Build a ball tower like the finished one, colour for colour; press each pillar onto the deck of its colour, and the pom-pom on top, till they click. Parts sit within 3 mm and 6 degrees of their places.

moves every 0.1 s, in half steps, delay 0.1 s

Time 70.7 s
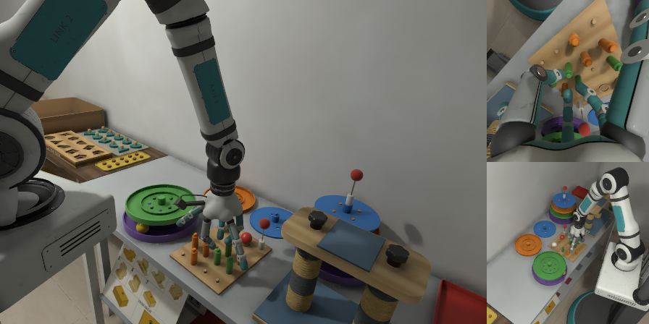C523 R494618403501600500564500577027t500478647i612463629m512517646r488517647l387463629e456465377

hold
R498498500
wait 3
R498520498
R498542500
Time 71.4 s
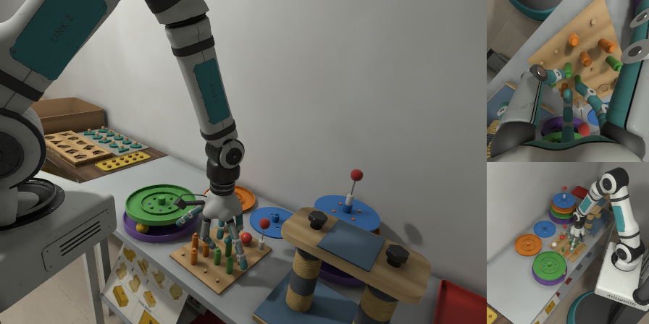C523 R494619404501600500564499577027t500478647i613463629m512517646r488517647l387463629e457466378

R500544500
R500532500t500502500m499499500r501498500
R500518498t500505500m498496500r503496500
R500510498t500505500r503496500
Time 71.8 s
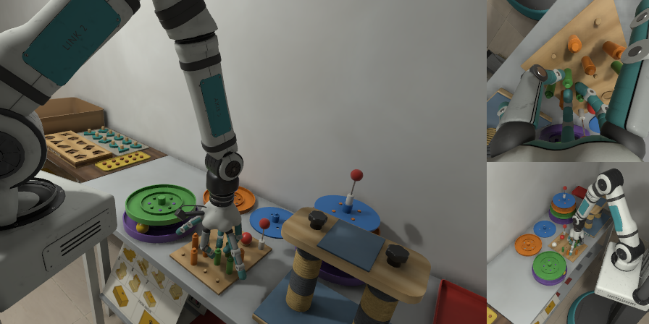C523 R494627404500600500564500577025t500480647i613463629m512517646r488517647l387463629e462471382

R498504498t500505500m497496500r503496500
Rt500501499m499499499r501499499
Rt500509495i498501502m495494496r505493496l503501502
Rt500518489i494502505m490487491r510486490l506502505
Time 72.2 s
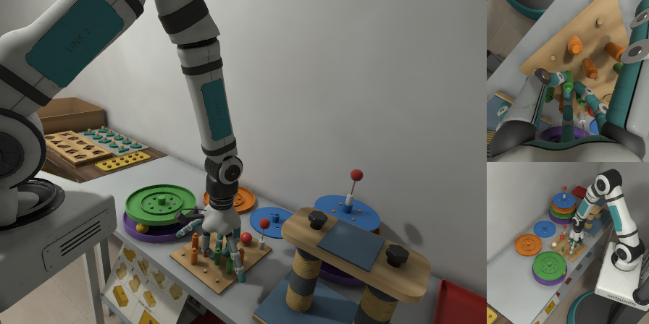C523 R494628404501600500564500577016t500484646i612463629m510513646r491513647l387464629e462471382

Rt500525483m486481486r514480485l506502505
Rt500525482i494502505m486481485r514480484l506502505
Ri494502505l506502505
Rt500523483i494502505m487482486r514482485l506502504
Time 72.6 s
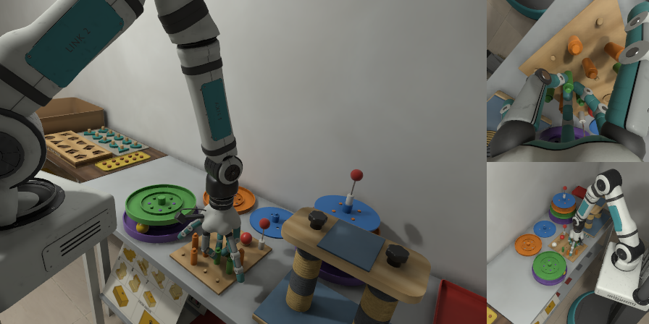C523 R494628404501600500564500577012t500487645i606466635m508512645r492511646l394466635e462471382

Rt500522484i494502504m488483487r513482486l506502504
R500490498t500522485i494502504l507502504
R498476498i493502504l507502504
R492456503i493502504l506502504
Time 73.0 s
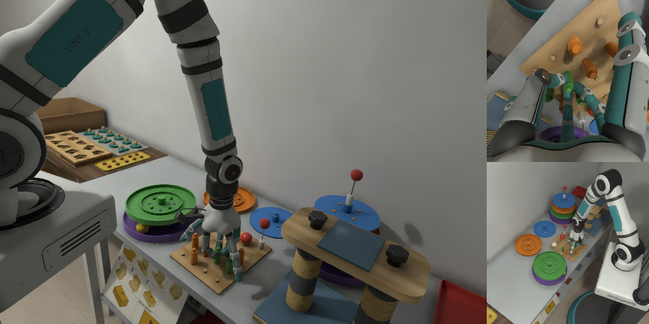C523 R494628404501600500564500577012t500487645i599468640m509512645r492511646l401468639e462471382

R481438510
R461430526500498502500i495502503l505501503
R439434540i496502502l505502503
R426446550500498500500
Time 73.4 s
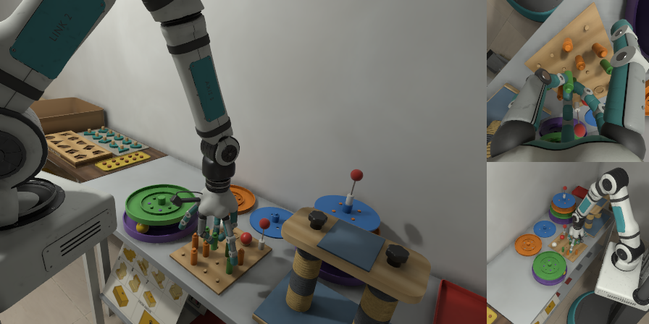C523 R488614408500600500563500577012t500487645i592470644m509512645r492511646l408470644e448461378

R418458555
R415470557
R415478559502498502500
R413484559
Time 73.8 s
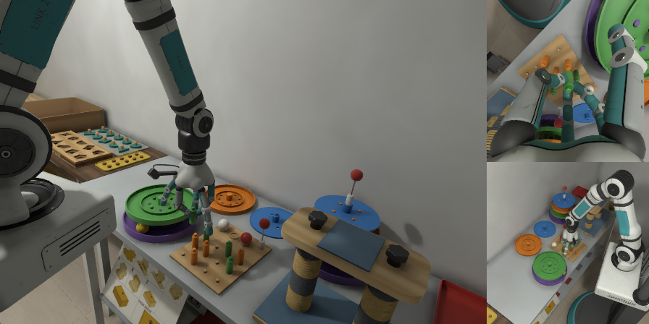C523 R470606420501600500563500578012t500487645i589471645m509512645r492511646l411471645e436456378

R411490559502498502500
R411498561
R415504559500498502500
R424514554
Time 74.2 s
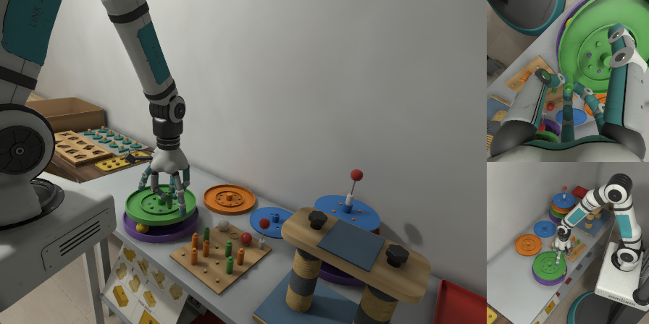C523 R451604434501600500562500579012t500487645i589471645m509512645r492511646l411471645e428457384

R437524544
R461526528
R483522512
R496512502
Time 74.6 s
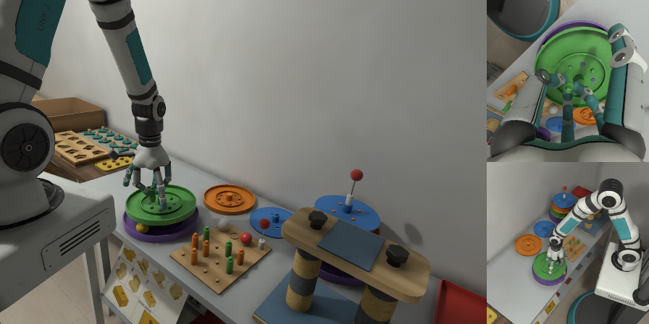C523 R440609442500600499561500579012t500487645i589471645m509512645r492511646l411471645e425460391

hold
Rr514483486
hold
hold
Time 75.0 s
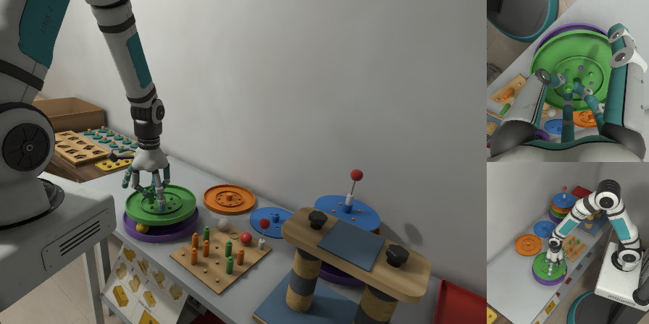C523 R439610443500600500561500579012t500487645i589471645m509512645r492512646l411471645e426460392

hold
hold
R502498496
hold
hold
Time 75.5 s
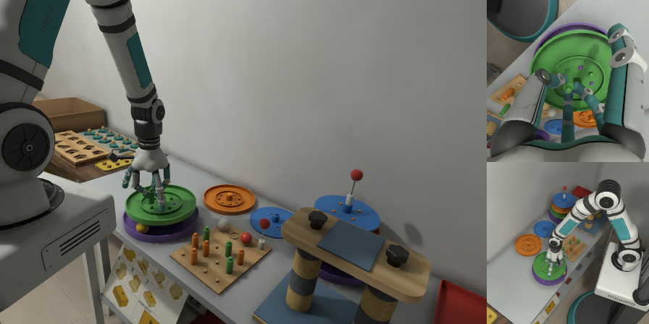C523 R439610442500600500561500579012t500487645i589471645m509512645r492512646l411471645e426460391

hold
R502508496
R502518496
R502520496
R502516496
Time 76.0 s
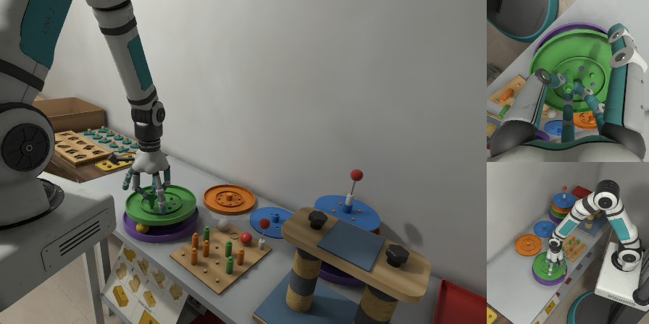C523 R440613442500600500561500579012t500487645i589471645m509512645r492512646l411471645e427462394

R502518496
R502520498
R502524498
R502530498t500524483r512482486
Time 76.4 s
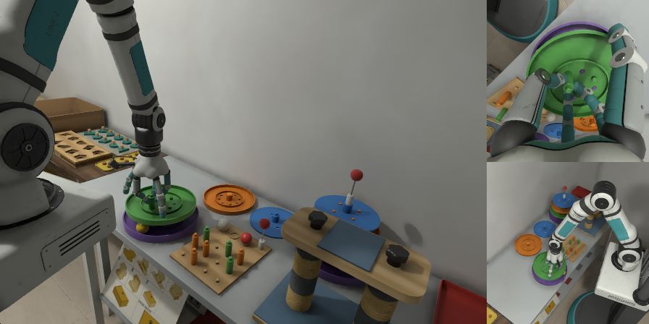C523 R440615442500600500561500579011t500487645i589471645m509511645r492511645l411471645e427463396

R502530498t500525482m486482486r513481485
R502528498t500526481m486481485r514481484
R502520498t500527481r514480484
R502510498
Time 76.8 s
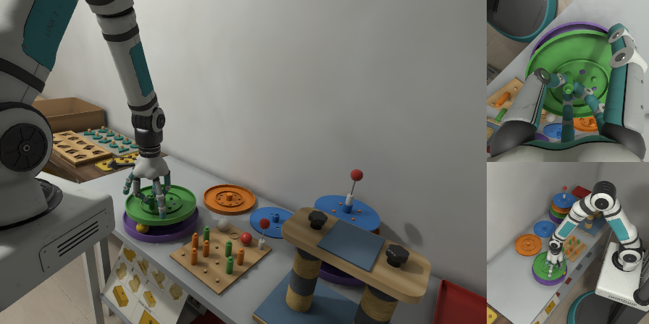C523 R440616442500600501561500579011t500486645i589471645m509511644r492510644l411471645e427463396

R500500496
R500492496
hold
Rm485480483
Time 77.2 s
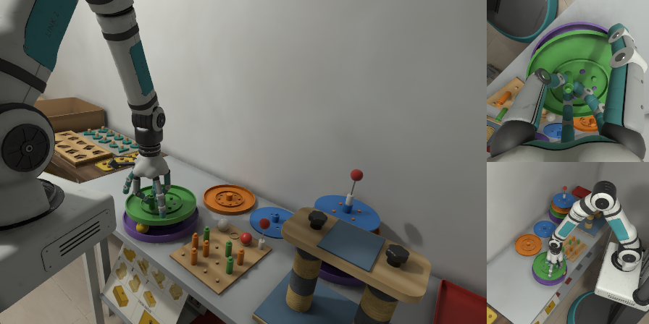C523 R440615442500600500561500579012t500487645i589471645m509511645r492511645l411471645e427463395

hold
Rt500525481m486481484r514480483
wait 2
Rt500513492m493490493r508490493
R502500498t500500501m500499500r500499500
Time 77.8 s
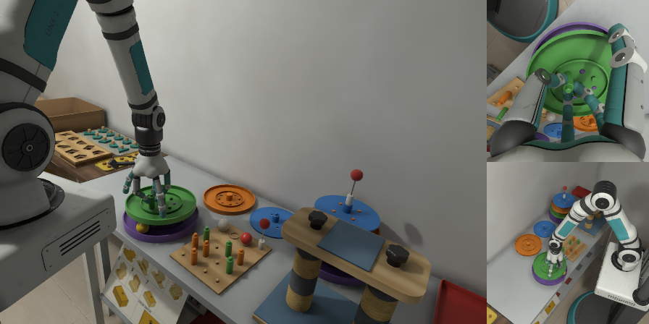C523 R440615442500600500561500579012t500487645i589471645m509512645r492511645l411471645e427463395

Rt500499500m500501500r499500500
Rr500500499
R500500498t500500498m500501499r500501499
R500498498t500500499
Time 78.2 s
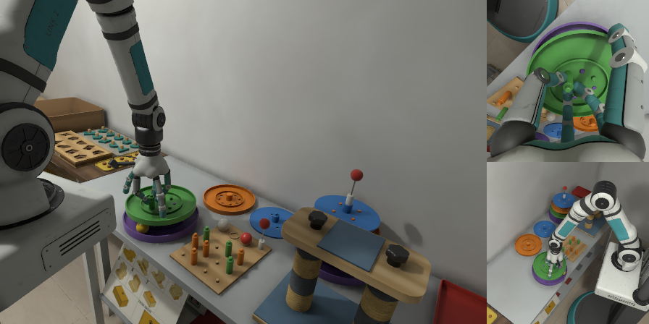C523 R440615442500600500561500579016t500484646i589471645m510513645r491513645l411471645e427463395

R500490498t500498499m502502500r498503500
R502478496
R509466489m501501500r499501500
R522456482t500498501i509497495m500501501r499501501l491497495
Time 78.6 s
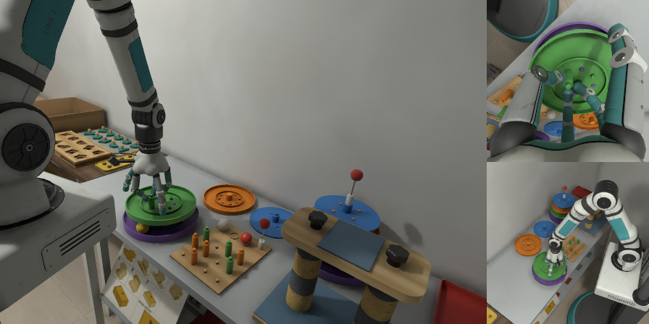C523 R440611442500600500561500579021t500482645i589471645m511515645r489515645l411471645e426461392

R546458467t500498501i513495492m501502501r499502501l487495492
R570468449500502500500t500498501i513495492l483494489
R583480439500504500500t500498501i512496491r499502501l487496491
R585488439500504498500i510497492l490497492
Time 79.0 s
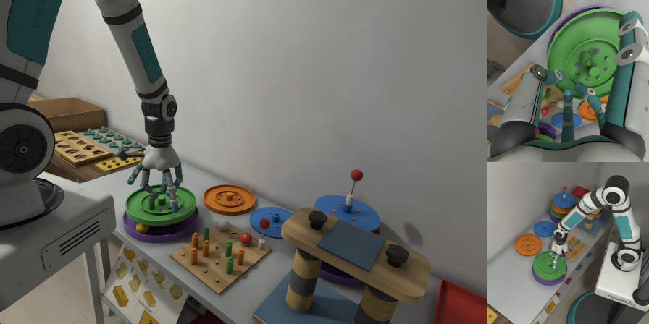C523 R454604432499600501562500578025t500480646i604466636m512516646r488517646l394466635e430456381

R585496437500504498500i508497493l494498495
R587502437500506498500m500501500l496498496
R587508435i503499498l498499498
R587510437498504500500
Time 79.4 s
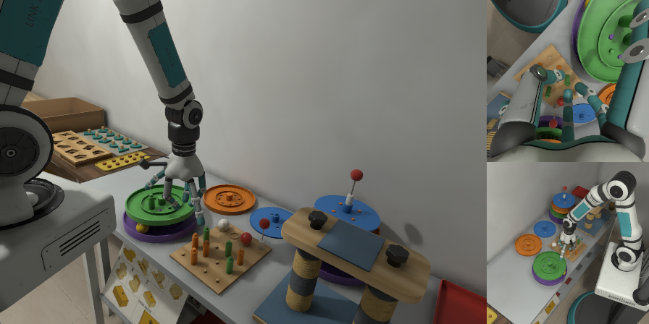C523 R472604419500600501565499576026t500479646i612463629m512517646r488517647l388463630e437456376

R587514437498506500500l499500499
R585518437498506498500
R583524439
R581530440500504498500
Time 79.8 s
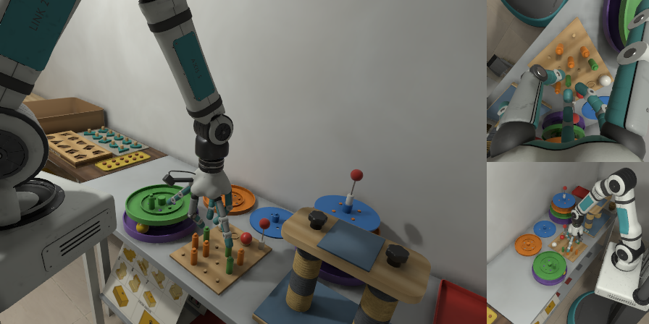C523 R490608405500600501568500574026t500479646i613463629m512517646r488517647l387463629e447459373

R572538449
R555542460
R531538475
R513528489
